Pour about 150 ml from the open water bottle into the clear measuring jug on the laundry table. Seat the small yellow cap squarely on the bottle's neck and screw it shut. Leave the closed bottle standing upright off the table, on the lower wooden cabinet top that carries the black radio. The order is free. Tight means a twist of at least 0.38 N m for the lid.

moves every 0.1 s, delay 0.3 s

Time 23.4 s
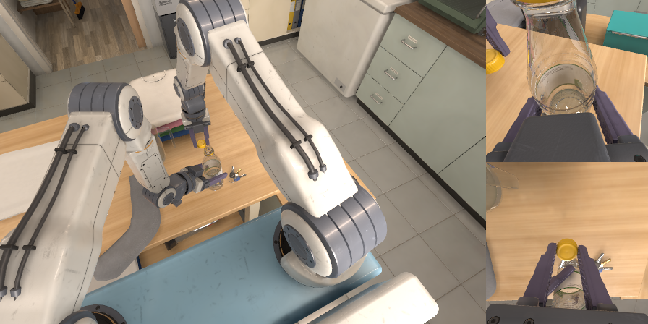C557 R463668381499600500596501529030e488546343 L477681363552557563577499437059e444571322

R514453469
R517468462
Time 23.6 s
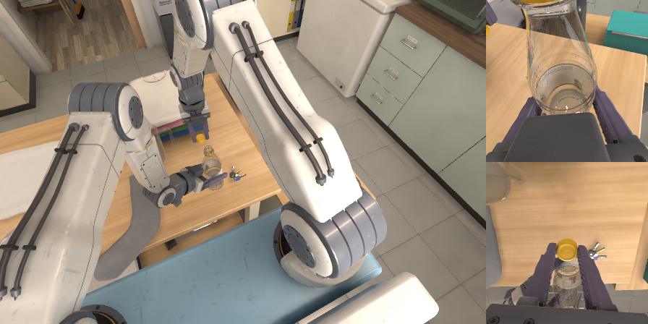C557 R464656378500600501595500530030e490536338 L477681363552557563577499437059e444571322

R519481458
R518492458
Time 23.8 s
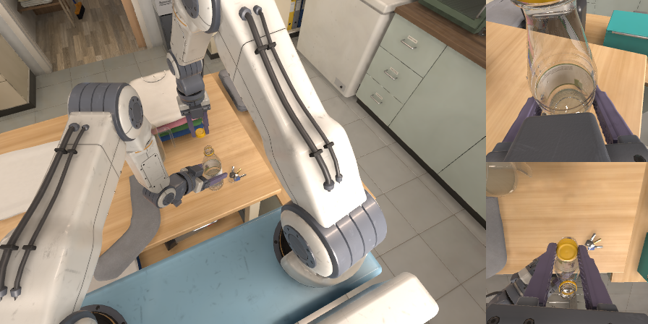C557 R466646374500600500595500532030e493528333 L477681363552557563577499437059e444571322

R516499463
R512502472
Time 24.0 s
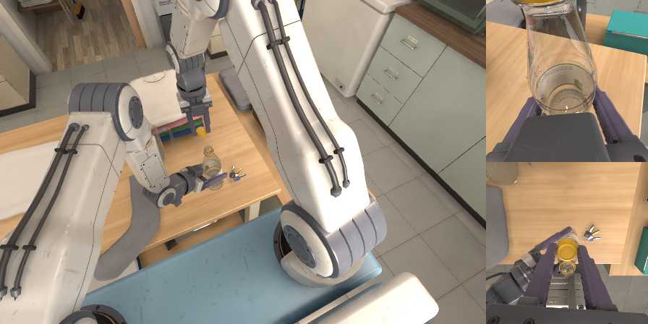C557 R468640369499600500594500533030e496522328 L477681363552557563577499437059e444571322

R509503482
R505502490
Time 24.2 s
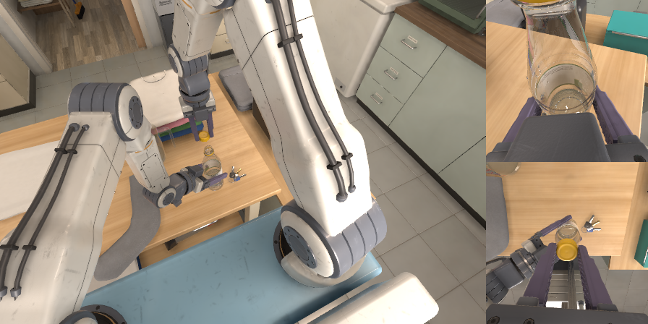C557 R471638362500600500594500533030e498517323 L477681363552557563577499437059e444571322

hold
hold
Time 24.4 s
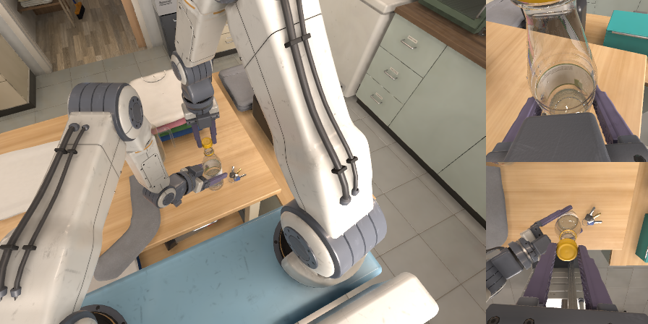C557 R474638357500600500594500533030e499515321 L477681363552557563577499437059e444571322

hold
hold
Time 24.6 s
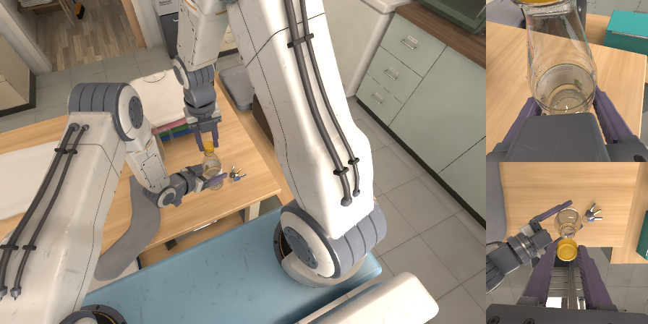C557 R475639355500600500594500533030e499515320 L477681363552557563577499437059e444571322

R499501502
R498503504
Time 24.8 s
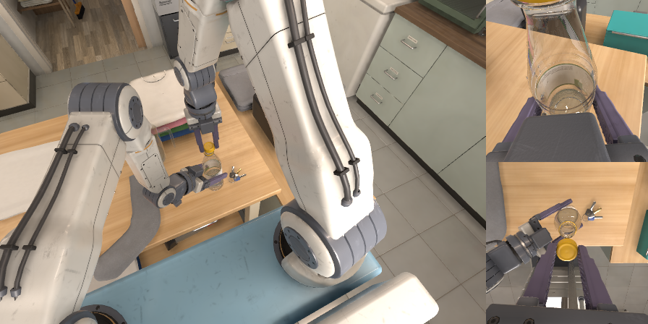C557 R475639354500600500594500533030e499515320 L477681363552557563577499437059e444571322

R497506508
R496509510
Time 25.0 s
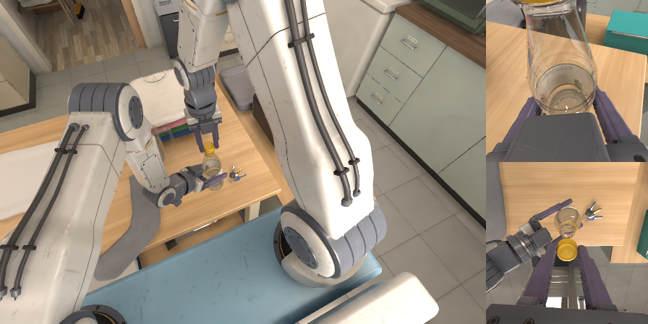C557 R475639354500600500594500533030e499515320 L477681363552557563577499437059e444571322

R496510511
R496510509501500499500
